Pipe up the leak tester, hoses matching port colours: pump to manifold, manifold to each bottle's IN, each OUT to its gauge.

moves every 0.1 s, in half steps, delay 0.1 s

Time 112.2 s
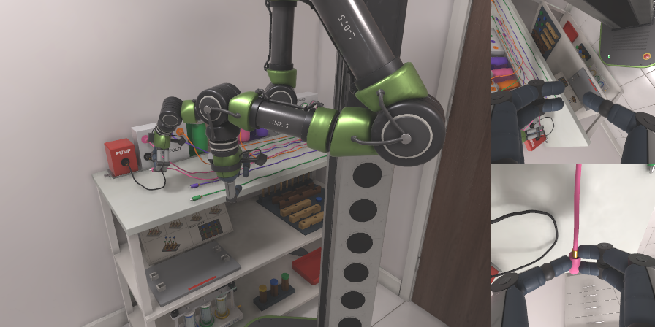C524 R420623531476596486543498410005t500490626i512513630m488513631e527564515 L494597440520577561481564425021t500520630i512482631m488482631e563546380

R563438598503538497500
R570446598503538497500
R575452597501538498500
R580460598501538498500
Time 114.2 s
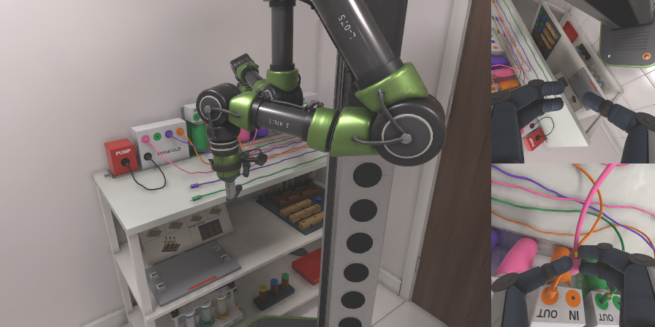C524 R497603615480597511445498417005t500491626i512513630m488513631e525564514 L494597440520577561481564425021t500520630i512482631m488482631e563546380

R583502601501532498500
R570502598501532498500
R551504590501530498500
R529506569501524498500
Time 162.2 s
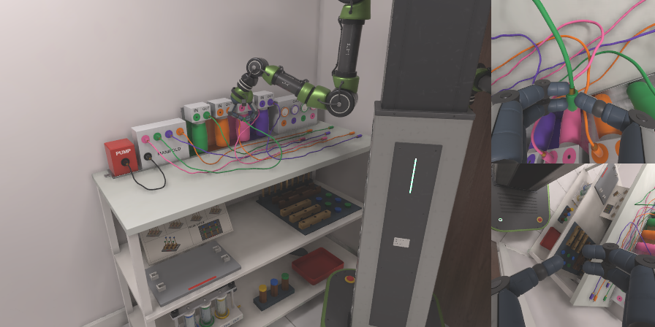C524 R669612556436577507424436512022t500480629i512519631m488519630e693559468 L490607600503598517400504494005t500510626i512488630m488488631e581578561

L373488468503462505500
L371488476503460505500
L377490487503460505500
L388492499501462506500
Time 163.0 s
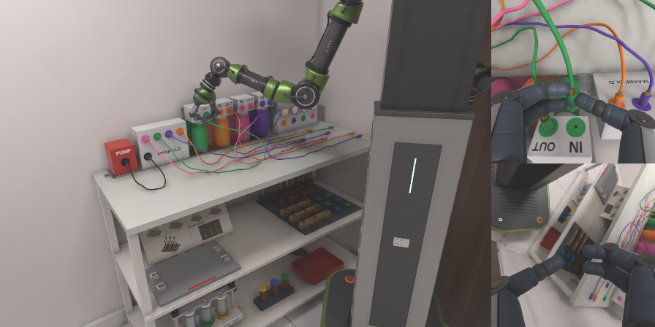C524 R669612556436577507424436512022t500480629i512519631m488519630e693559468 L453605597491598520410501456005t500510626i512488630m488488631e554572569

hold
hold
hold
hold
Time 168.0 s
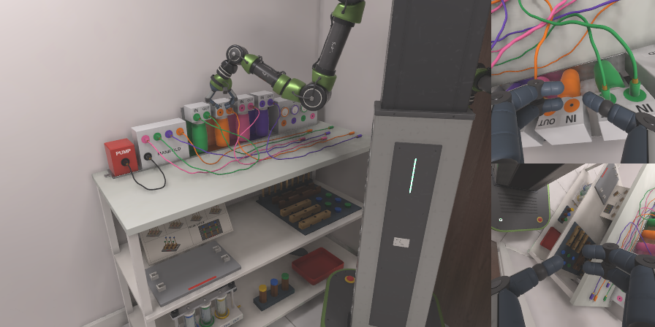C524 R669612556436577507424436512022t500480629i512519631m488519630e693559468 L478594614499597523401502487022t500520630i512481630m488481631e568576568

L629504547501544496500
L629508547501544498500
L627510549503542497500
L628514551503542497500
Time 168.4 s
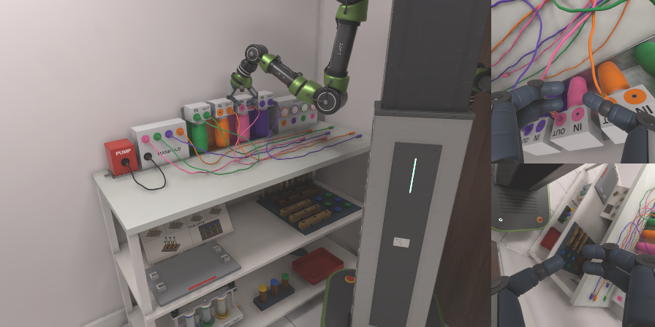C524 R669612556436577507424436512022t500480629i512519631m488519630e693559468 L501595622506597523401503514022t500520630i512481630m488481631e581578563

L626520551503542495500
L624524552501542496500
L622532550501542498500
L620538553503540497500
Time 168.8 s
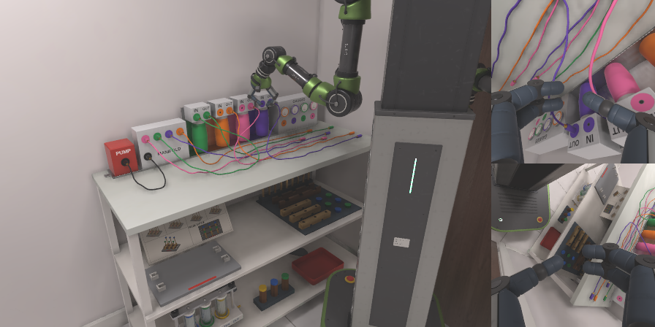C524 R669612556436577507424436512022t500480629i512519631m488519630e693559468 L523599631514597521408505539022t500520630i512481630m488481631e589578556

L618548551503540497500
L612556553503540497500
L605568550504540499500
L601578549504540499500
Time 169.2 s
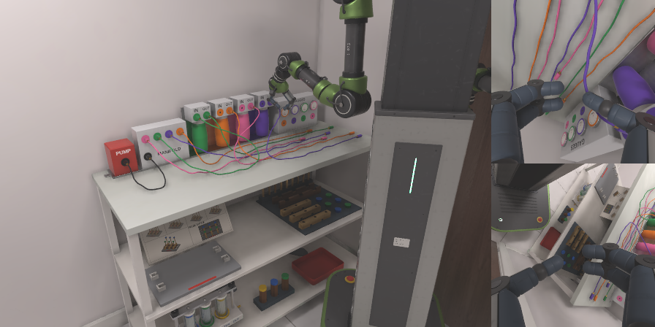C524 R669612556436577507424436512022t500480629i512519631m488519630e693559468 L544607640519597518420505560022t500520630i512481630m488481631e592578550

L590590546504540499500
L578600542502538500500
L562604534502536500500
L546600526502530500500
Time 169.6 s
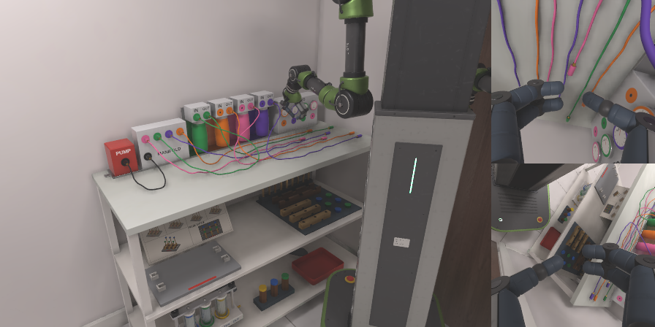C524 R669612556436577507424436512022t500480629i512519631m488519630e693559468 L560623648523596514437504578022t500520630i512481630m488481631e591578548

L527580516503524497500
L513558509501516498500
L503532503
hold
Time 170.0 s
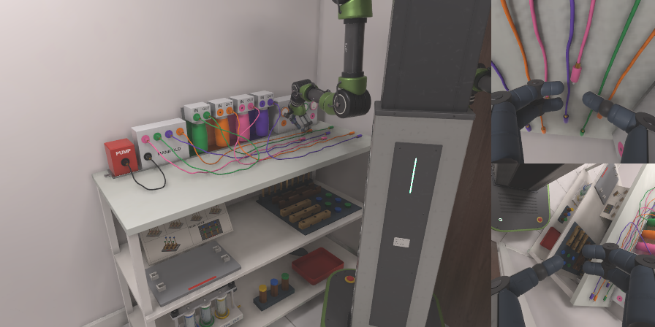C524 R669612556436577507424436512022t500480629i512519631m488519630e693559468 L565637651526596511449504586022t500520630i512481630m488481631e590578550

hold
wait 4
L498500500
hold
hold
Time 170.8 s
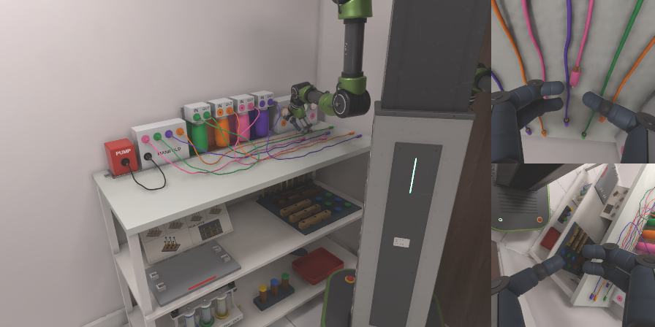C524 R669612556436577507424436512022t500480629i512519631m488519630e693559468 L564638651526596511449504586022t500520630i512481630m488481631e590578550

hold
L500506500497500505500
L498512500495498512500
L499522502490498519500
L499528502487496522500
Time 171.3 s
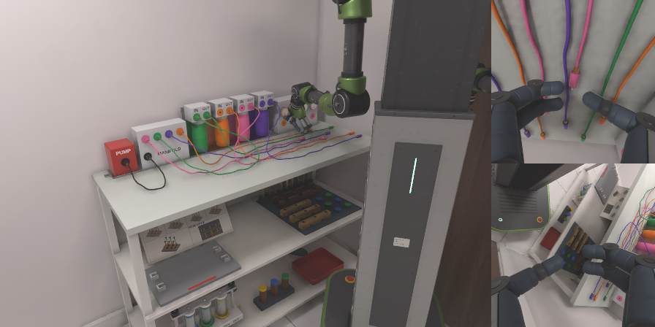C524 R669612556436577507424436512022t500480629i512519631m488519630e693559468 L564640651522597509449504586022t500520630i512481630m488481631e590578551

L499532502487496522500
L498532500490498517500
L498528500
L499524502499498504500
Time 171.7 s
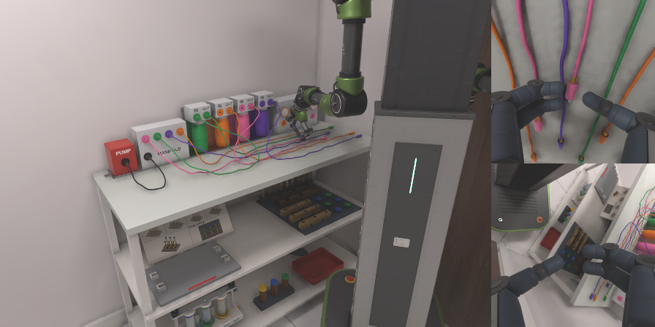C524 R669612556436577507424436512022t500480629i512519631m488519630e693559468 L563645652510599502447504585022t500520630i512481630m488481631e588578553

L497516505500490500500
L495508512502484500500
L495502512504488493500
L494502510509494487500
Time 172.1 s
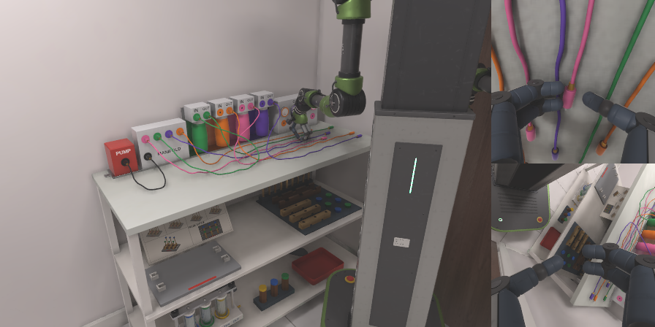C524 R669612556436577507424436512022t500480629i512519631m488519630e693559468 L563648653509600503442503581022t500520630i512481630m488481631e588578555

L497504505512504481500
L498504500514510480500
L498504499512510483500
L498502499511508487500
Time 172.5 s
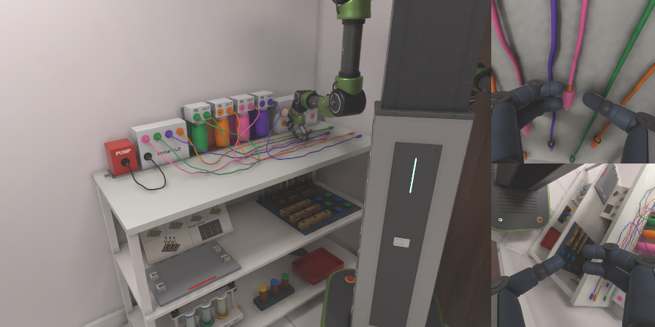C524 R669612556436577507424436512022t500480629i512519631m488519630e693559468 L563649654520598509444504583022t500520630i512481630m488481631e588578554

hold
Li500501500
hold
hold
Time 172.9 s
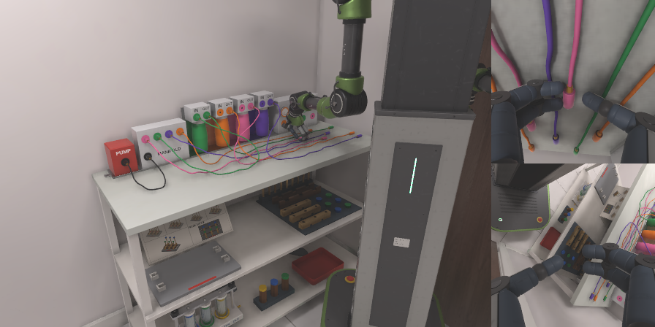C524 R669612556436577507424436512022t500480629i512519631m488519630e693559468 L562649654525596512446503584022t500520630i512481630m488481631e589578554

L500502498500496500500
L499502496500490500500
L499502494500488500500i500501501
L499502494500488500500
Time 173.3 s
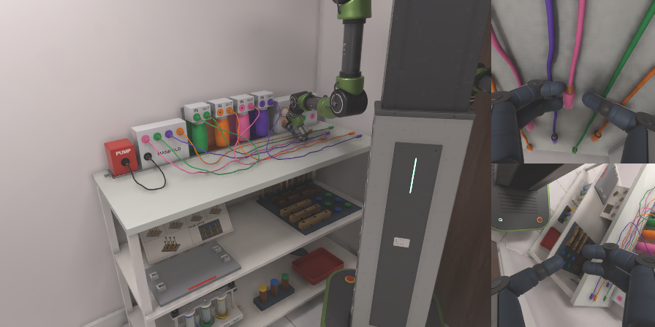C524 R669612556436577507424436512022t500480629i512519631m488519630e693559468 L562649654524596513443503582021t500520630i512482630m488481631e589578553

hold
Lt500501500
hold
hold
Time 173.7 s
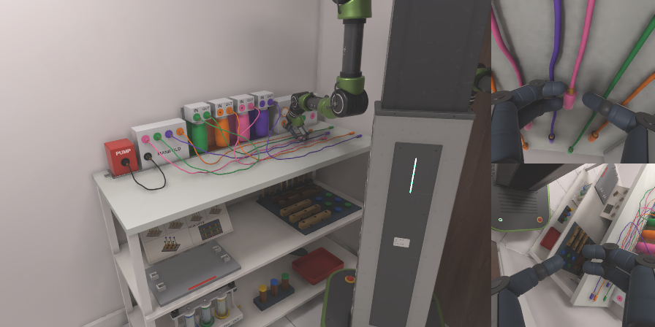C524 R669612556436577507424436512022t500480629i512519631m488519630e693559468 L562649654524596514440503580021t500520630i512483630m488481631e589578553

Lt500495500i500505501m500505500
L501500498i500505500
Lt500495500m500505500
Lt500495500i500505500m500505500
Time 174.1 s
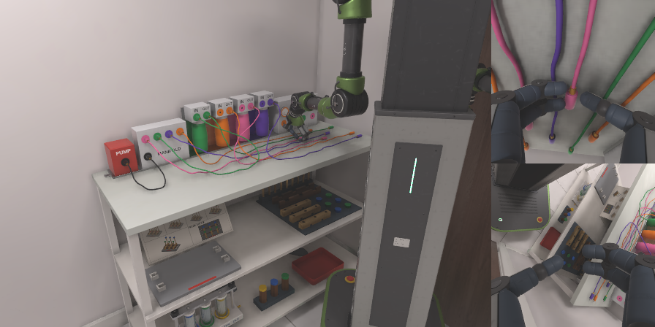C524 R669612555436577507424436512022t500480629i512519631m488519630e693559468 L562648653524596514440503580013t500516630i512486631m488485631e589578552

Lt500495500i500505500m500505500
Lt500497500i500505500m500501500
Lt500501500i500505500
Lt500496498i500503499m500504498
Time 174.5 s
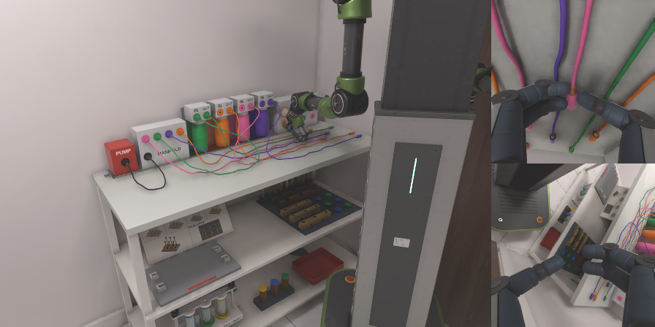C524 R669612555436577507424436512022t500480629i512519631m488519630e693559468 L562648653524596514440503580009t500513630i512488631m488486631e589578552

Lt500489493i500507495m500509495
Lt500484489i500511493m500513493
Lt500484488i500512492m500514492
Lt500486490
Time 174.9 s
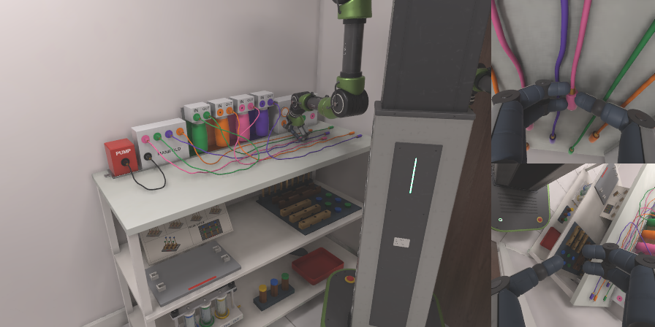C524 R669612556436577507424436512022t500480629i512519631m488519630e693559468 L562649653524596514440503580005t500509627i512489630m488487631e589578552

Lt500487492
hold
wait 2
L498494500
L498480500
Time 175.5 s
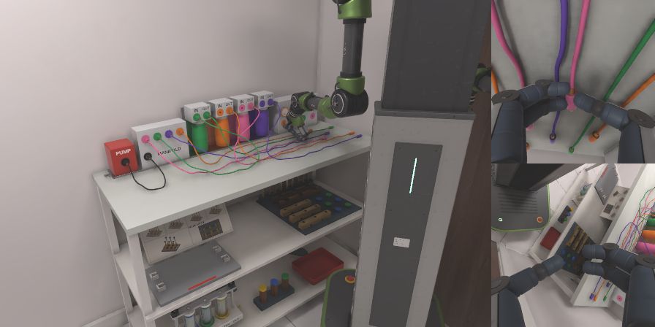C524 R669612556436577507424436512022t500480629i512519631m488519630e693559468 L562648653524596514440503580005t500509626i512488630m488487632e589578552

L500470500
L500464500
L502470500
hold
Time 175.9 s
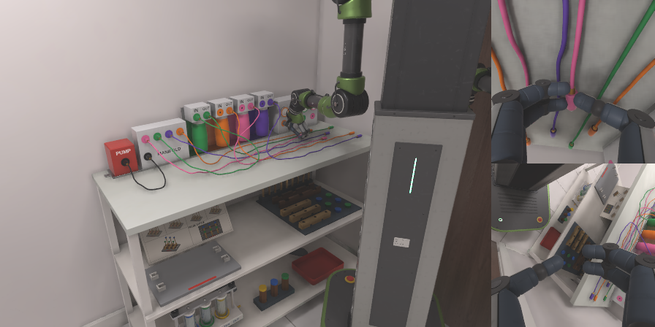C524 R669612556436577507424436512022t500480629i512519631m488519630e693559468 L562644653524596514440503580005t500509626i512489630m488487632e590578551

hold
hold
hold
L500482498500498500500
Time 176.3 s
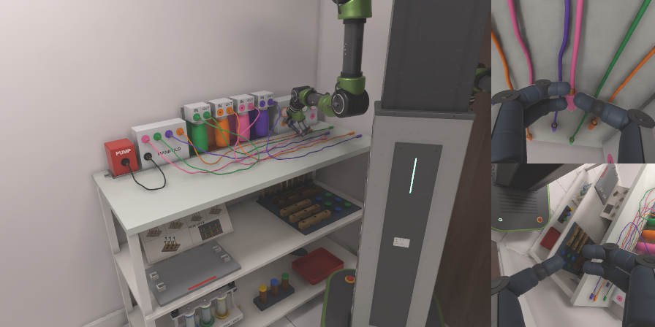C524 R669612556436577507424436512022t500480629i512519631m488519630e693559468 L562642653524596514440503580005t500509626i512489630m488487632e590578551

L499462496500492500500
L498434490500482500500
L494418483500472500500
L486410479500462502500
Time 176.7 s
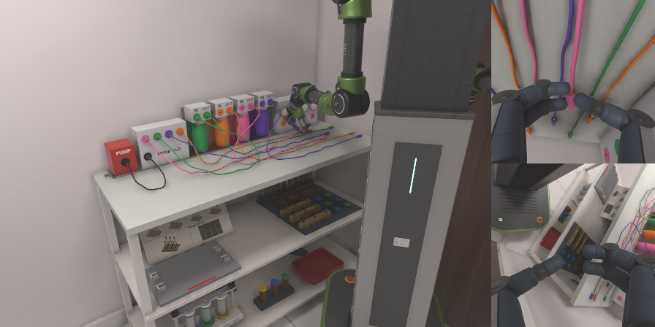C524 R669612556436577507424436512022t500480629i512519631m488519630e693559468 L562635653523596515435503576004t500509626i512489630m488487632e590578549

L480412476500458502500
L473416474499456502500
L466420471499456502500
L455426470499454502500
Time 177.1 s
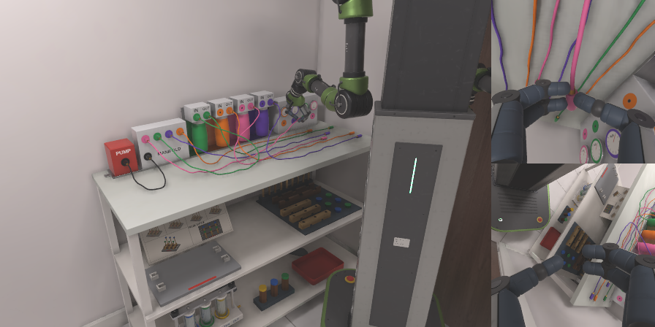C524 R669612556436577507424436512022t500480629i512519631m488519630e693559468 L558619648517596521418502557004t500509626i512489630m488487632e591577546

L447432468499454502500
L434436465498454500500
L423442463496456501500
L409450458496456501500
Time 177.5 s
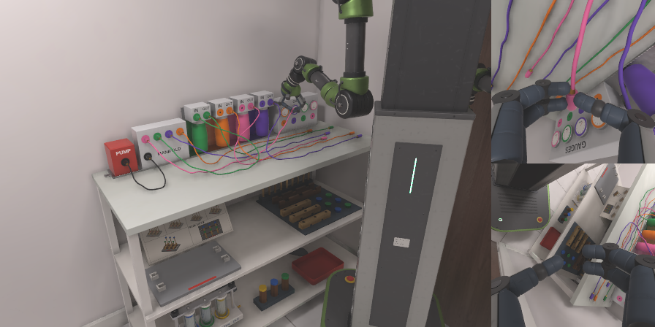C524 R669612556436577507424436512022t500480629i512519631m488519630e693559468 L548607643510597524405502532004t500509626i512489630m488487632e591578548

L399458457497456503500
L390470455496456501500
L384480456496454501500
L387494458496454501500
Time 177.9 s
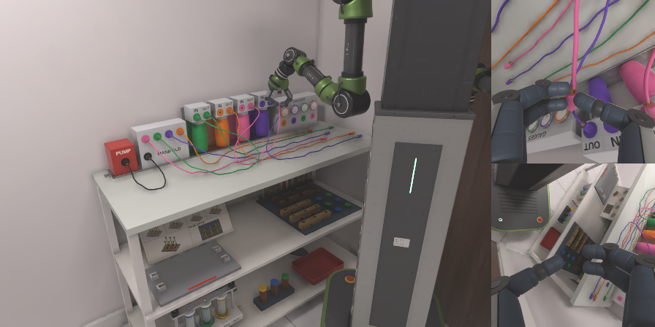C524 R669612556436577507424436512022t500480629i512519631m488519630e693559468 L530600635503597524400502506004t500509626i512489630m488487632e589578555

L394504462497454503500
L406512472495456503500
L420516483497456503500
L435518495497460503500
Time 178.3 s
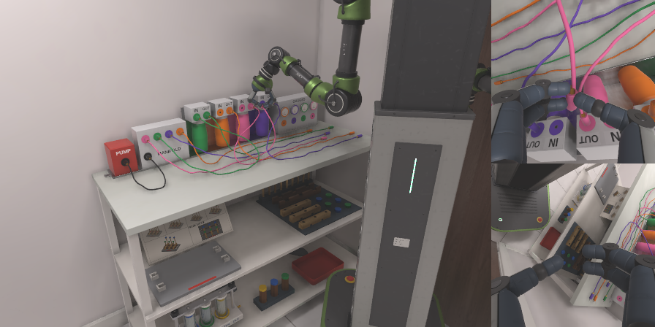C524 R669612556436577507424436512022t500480629i512519631m488519630e693559468 L511601629496597522402501478004t500509626i512489630m488487632e584578562

L450518506499464502500
L464514513499472502500
L477508516500480500500
L490504511
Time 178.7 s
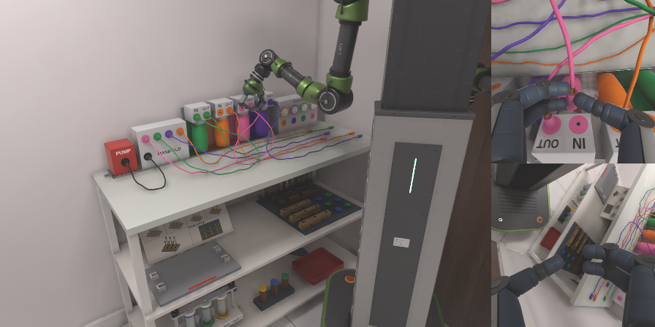C524 R669612556436577507424436512022t500480629i512519631m488519630e693559468 L502604630491598520409500458004t500509626i512489630m488487632e579578567

L497500505500496500500
hold
hold
hold
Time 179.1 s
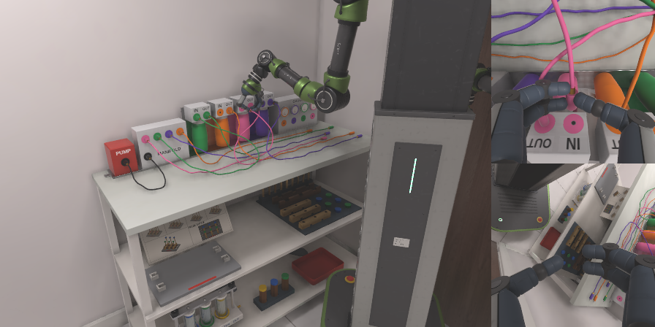C524 R669612556436577507424436512022t500480629i512519631m488519630e693559468 L501605631490598519411500455004t500509626i512489630m488487632e578577568

hold
hold
L501500498
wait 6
L494498510500496500500
L488498519500494500500
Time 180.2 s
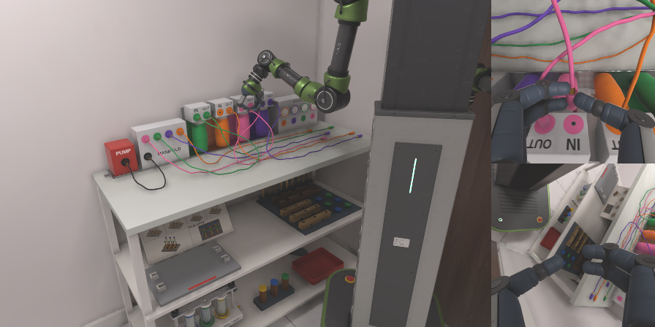C524 R669612556436577507424436512022t500480629i512519631m488519630e693559468 L501605631490598519411500455004t500509626i512489630m488487632e578577568

L482498527500492502500
L482498529500492502500
L485498524
L488498519
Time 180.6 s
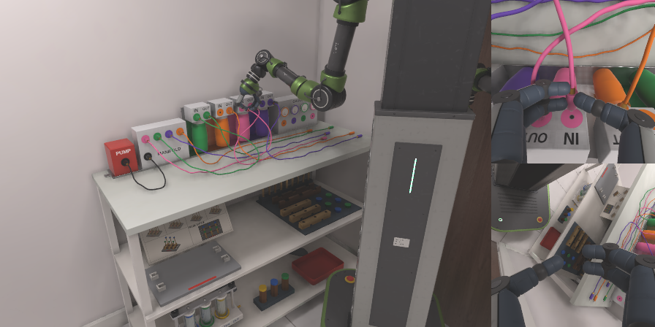C524 R669612556436577507424436512022t500480629i512519631m488519630e693559468 L498605636489598519413500451004t500509626i512489630m488487632e574576573

L489498515
L489498515
L488496517
L487498522
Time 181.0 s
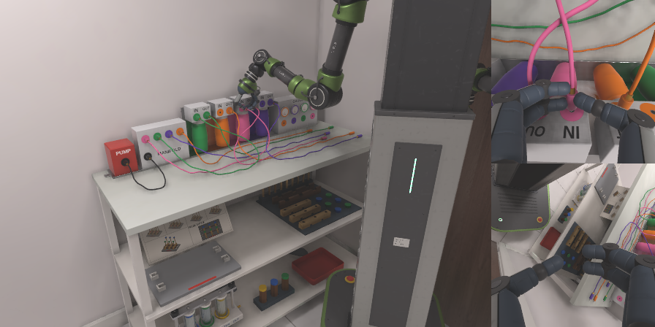C524 R669612556436577507424436512022t500480629i512519631m488519630e693559468 L496605639489598519413500451004t500509626i512489630m488487632e572576575

L480498530
L478498534
L477498532
L483496525
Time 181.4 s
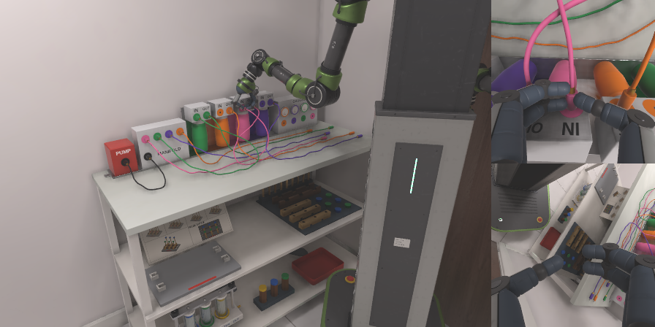C524 R670612555436577507424436512022t500480629i512519631m488519630e694559468 L495605640490598518413500451004t500509626i512488630m488487632e570575578

L491498515
L499498502
L503498497
L504498493
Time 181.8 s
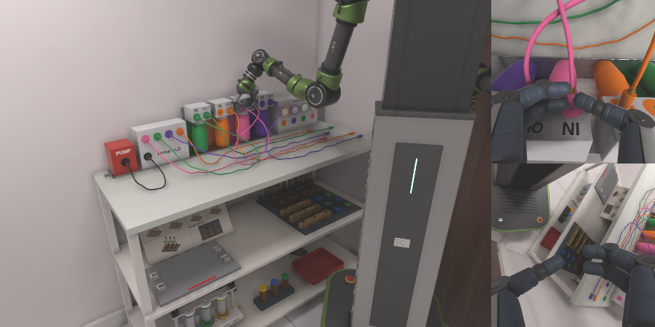C524 R669612555436577507424436512022t500480629i512519631m488519630e693559468 L495605640489598519413500451004t500509627i512488630m488487632e571575576

L505498495
L505498495
hold
hold
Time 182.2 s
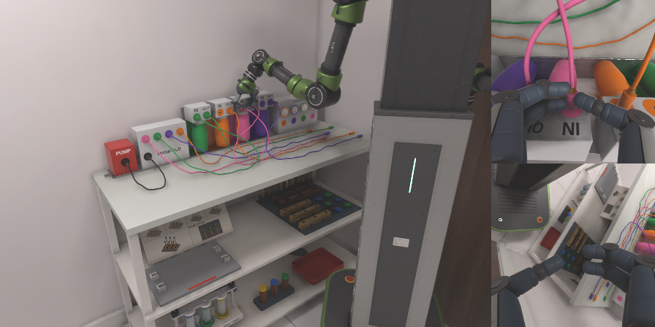C524 R669612556436577507424436512022t500480629i512519631m488519630e693559468 L495605640489597519413500451004t500509627i512489630m488487632e571575576

hold
Lt500489493i500511494m500513492
Lt500497498i500504497m500506496
Lt500507502i500496499m500498498
Lt500510503i500493500m500495499
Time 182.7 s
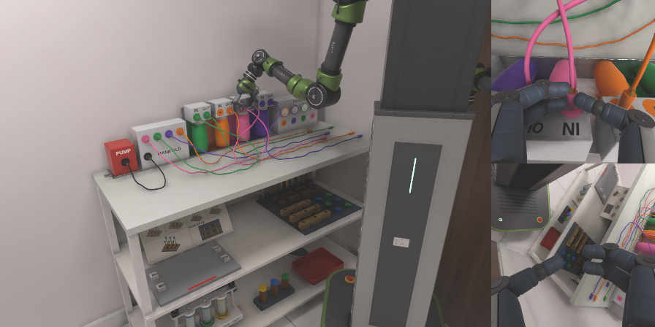C524 R669612556436577507424436512022t500480629i512519631m488519630e693559468 L495605640489598519413500451006t500511627i512488630m488487631e571575576

Lt500511503i500492500m500494499
Li500495501
Lt500503500
hold
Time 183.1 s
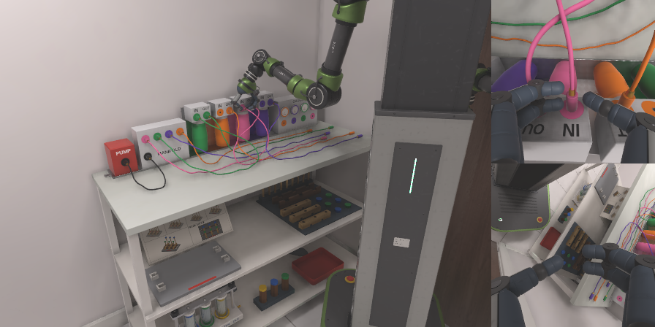C524 R669612556436577507424436512022t500480629i512519631m488519630e693559468 L496605640489598519413500451023t500521630i512481631m488481630e572576576

L506490499t500499500
L513476495500502500500
L528464497
L548460503502506500500
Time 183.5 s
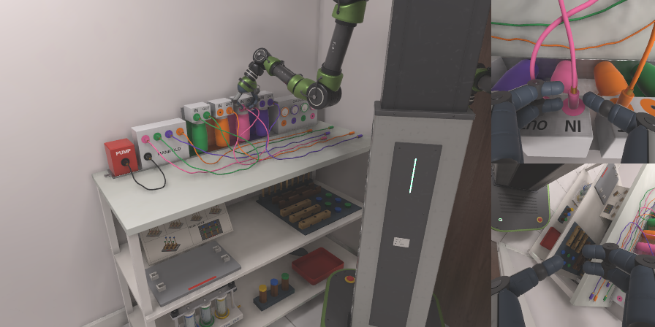C524 R669612556436577507424436512022t500480629i512519631m488519630e693559468 L498602639489598519413500451022t500520630i512481631m488481630e572576575

L574466515502508500500
L597478526502512500500
L614494536500514500500
L620508543502514500500
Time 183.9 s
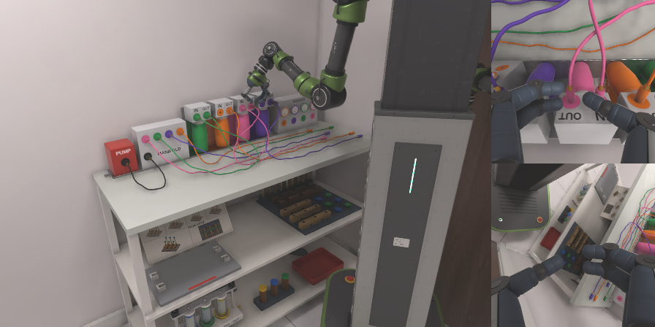C524 R669612556436577507424436512022t500480629i512519631m488519630e693559468 L513597643490597521410500457022t500520630i512481631m488481630e577577573

L621520546502514500500
L617528549502512500500
L613536550502512500500
L609542551502514500500
